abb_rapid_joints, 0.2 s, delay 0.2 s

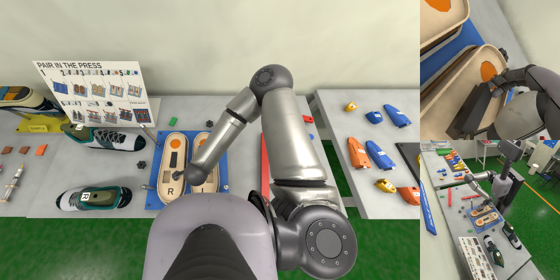R joints 101 0 52 136 -128 -92 143, 287 22 858, 2 -16 -99, 100 -4 3, 64, tips 13 1 105, 20 79 105, 5 76 105, -9 36 47. Torso joints 792. Base. Head 0 66. Camera 109 0 1442, 41 0 -91, 0 -100 0
MoveAbsJ [101.3,-0.2,52.3,136.1,-128.2,-92.1,143.2], vmax, fine, tool0;
g_MoveTo 63.6;
Set_thumb [13.3,1.3,105.1];
Set_index [20.4,79.0,105.5];
Set_middle [5.3,75.8,104.5];
Set_ring [-9.1,36.1,46.7];
Set_torso [792.4];
Set_base [0.0,0.0,0.0];
Set_head [0.0,65.9];

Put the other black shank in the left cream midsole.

MoveAbsJ [100.7,-0.1,50.8,135.6,-129.1,-91.7,144.0], vmax, fine, tool0;
g_MoveTo 48.6;
Set_thumb [13.8,13.4,105.6];
Set_index [19.8,71.3,105.7];
Set_middle [5.3,74.4,105.3];
Set_ring [-8.6,35.6,47.0];
Set_base [-0.1,0.0,0.0];
Set_head [0.1,65.9];
